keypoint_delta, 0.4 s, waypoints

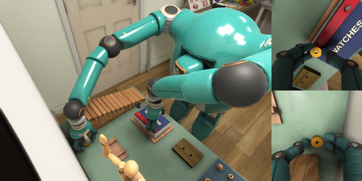R -235 695 396, -2 100 1, -78 -1 -63, 34, tips 0 -26 146, 12 25 147, -12 25 147. L 72 637 449, 1 100 -1, 35 0 94, 16, tips 0 18 145, 12 -15 146, -12 -16 146. Base. Camera 1472, -1 68 73, 100 1 0

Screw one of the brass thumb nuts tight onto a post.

R500503500503500503496500497t500500500i500500500m500500500 L501501499506500475491500528t500491497i500509496m500508498 B500500500
